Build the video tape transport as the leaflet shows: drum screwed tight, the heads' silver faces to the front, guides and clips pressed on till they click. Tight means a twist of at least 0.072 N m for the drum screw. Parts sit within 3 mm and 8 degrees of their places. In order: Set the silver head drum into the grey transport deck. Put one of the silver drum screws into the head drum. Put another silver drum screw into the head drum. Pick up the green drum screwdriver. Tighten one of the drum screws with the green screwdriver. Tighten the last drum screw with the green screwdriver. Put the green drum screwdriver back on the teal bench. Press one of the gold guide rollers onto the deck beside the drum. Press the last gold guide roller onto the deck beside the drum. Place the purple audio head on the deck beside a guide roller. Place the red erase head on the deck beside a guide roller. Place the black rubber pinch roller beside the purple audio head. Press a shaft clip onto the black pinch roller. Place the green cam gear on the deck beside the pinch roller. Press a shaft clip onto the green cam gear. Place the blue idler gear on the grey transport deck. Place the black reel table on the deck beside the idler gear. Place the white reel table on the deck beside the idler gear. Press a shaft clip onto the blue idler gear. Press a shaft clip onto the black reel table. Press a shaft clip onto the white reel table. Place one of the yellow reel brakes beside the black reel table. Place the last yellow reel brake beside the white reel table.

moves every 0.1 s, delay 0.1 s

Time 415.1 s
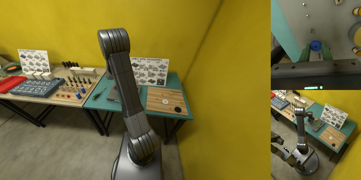C543 R467658400500600500537500593029e480530340 E508543

hold
hold
R502499499
R503499499
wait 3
R501502499500499500500
R501505498
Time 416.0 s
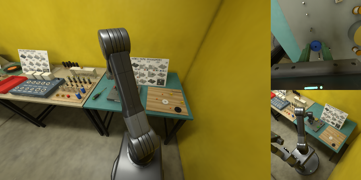C543 R468658400500600500537500593029e480530340 E508543

R501506499
R501506499
R501508499
R501509499
R500507499
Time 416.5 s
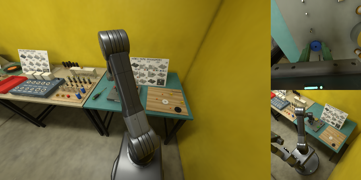C543 R468662400500600500536500593029e479532343 E508543

R500504499
hold
hold
R501501499500500500515
R501501499500500500511
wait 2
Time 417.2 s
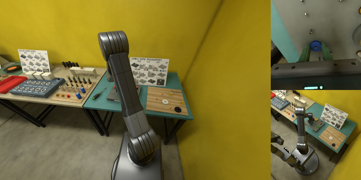C543 R468664400500600500536500593029e478533344 E508543

hold
hold
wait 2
R501492499
R503485498
R518482494501501500500
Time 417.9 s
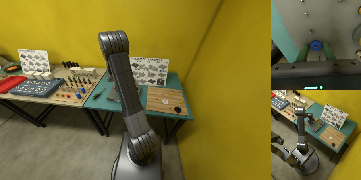C543 R468663400500600500536500593040e479532343 E508543

R535484489500503500491
R546490486500503500500
R551496485500503500500
R552499485500503500500
R552500484500503500500
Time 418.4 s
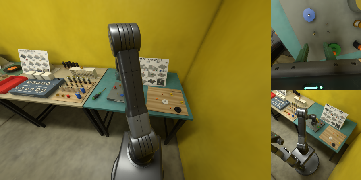C543 R490657394500600500541500591033e490526337 E508543

R552500484500503499500
R552500484500503499500
R552500485500503499500
R552500485500503499500
R552500484500503499500
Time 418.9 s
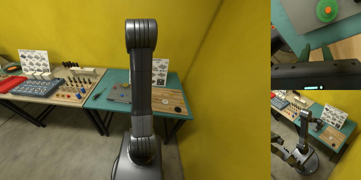C543 R518658386500600500546500589031e503523335 E508543

R551500485500503500500
R551500485500503500500
R552500485500503499500
R552500485500503499500
R552500485499503499500
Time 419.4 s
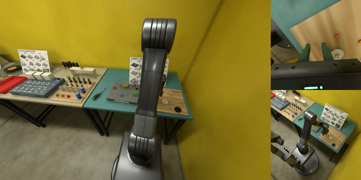C543 R546658377499600501551500586031e517523333 E508543

R552500485499503499500
R552501485500503499500
R552500485500503499500
R551500485500503499500
R550501486500503499500
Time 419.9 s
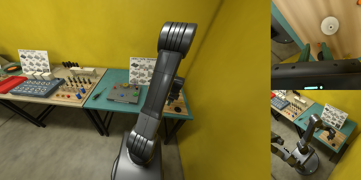C543 R575658369499600500556500583031e533525332 E508543

R547503487500503499500
R534507490
R519511494
R507508498
hold
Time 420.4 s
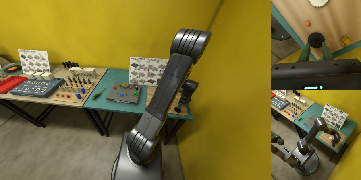C543 R593662364500600500559500581031e546530333 E508543

R499499500500501499500
hold
R499499499500500500500
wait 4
R498499500
hold
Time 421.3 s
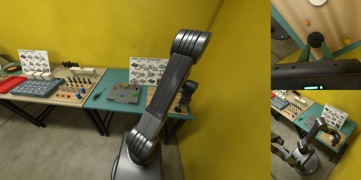C543 R593662364500600500559500581031e546530333 E508543

hold
hold
R499506499
R499513499
R499515500
R499514499
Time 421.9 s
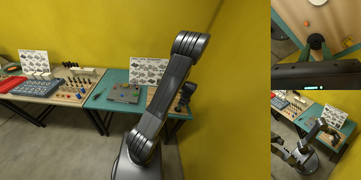C543 R593666364500600500559500581031e547531334 E508543

R499510499
R499506499
hold
hold
R499499499500500500469
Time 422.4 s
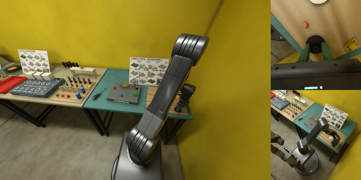C543 R593670364500600500559500581031e549534337 E508543

hold
hold
hold
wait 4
R499493500
R496485500
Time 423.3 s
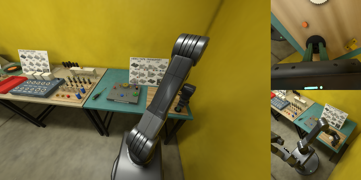C543 R593670364500600500559500581016e549534337 E508543

R481480504
R465478509
R453482513
R448488514
R447491515
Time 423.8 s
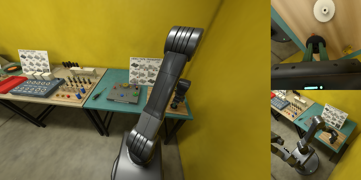C543 R580661368500600500559500581016e538527333 E508543

R446491515
R446491515
R446492515
R447492515
R447492515
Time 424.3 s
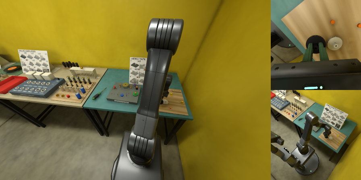C543 R551656377501600500559500581016e520522332 E508543

R446491515
R446492515
R447492515
R447491516
R447491515
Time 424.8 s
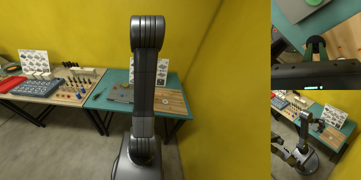C543 R522652385501600500559500581016e506521330 E508543

R447492516
R447492515
R446492515
R447495515
R452500514
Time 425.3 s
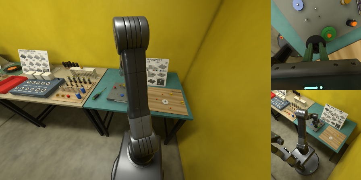C543 R493647394501600500559500581016e494522330 E508543

R469511510
R488519504
R498514501
hold
hold
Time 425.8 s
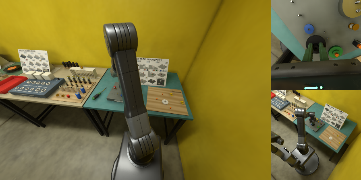C543 R478653398500600500559500581016e487526336 E508543

hold
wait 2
R502500499
hold
R502499499
hold
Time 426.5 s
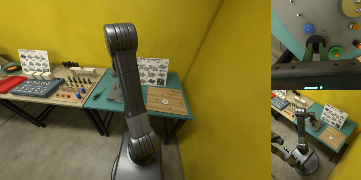C543 R479653398500600500559500581016e487526336 E508543

hold
R500502498
R500504498500501500500
R501505499
R501506499
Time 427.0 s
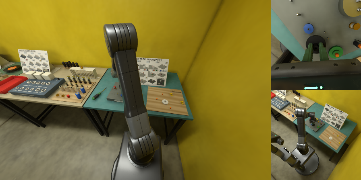C543 R479654398500600500560500580016e487526337 E508543

R501509499
R501512499
R501513499
R501512499
R500508499
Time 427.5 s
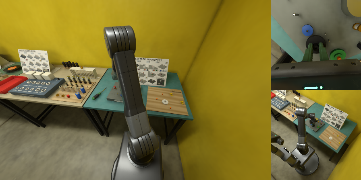C543 R479660398500600500560500580016e485529340 E508543

R500504499
hold
R501500499
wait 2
R501500499501500500514
R501500499501500500511
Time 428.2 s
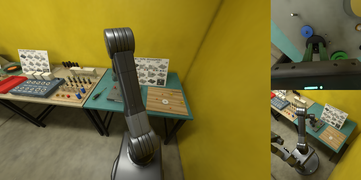C543 R479662398500600500560500580016e484530342 E508543

hold
hold
hold
hold
hold
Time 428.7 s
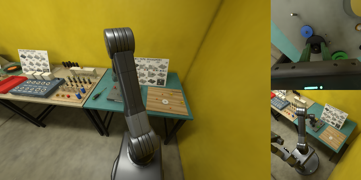C543 R479662398500600501560499580027e484530342 E508543

hold
R500493499
R503485499
R515477497
R529474495500500500504
R542483493
R550495493
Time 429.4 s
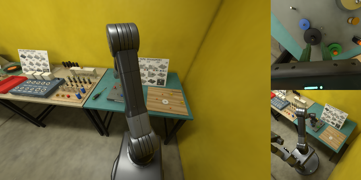C543 R485654397500600501560499580027e490525336 E508543

R553502493
R553504492
R553504492
R554504492
R554504493
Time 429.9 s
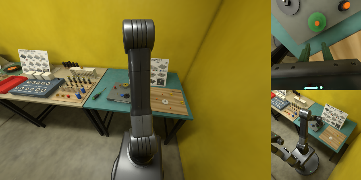C543 R513654393500600500560500580031e503523336 E508543

R553503493
R553503493
R553504493
R553505492
R553504492
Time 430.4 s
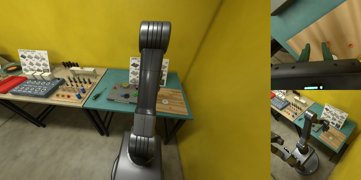C543 R543656390499600501560500580031e517525338 E508543

R552504493
R548506493
R535510495
R520513497
R507508499
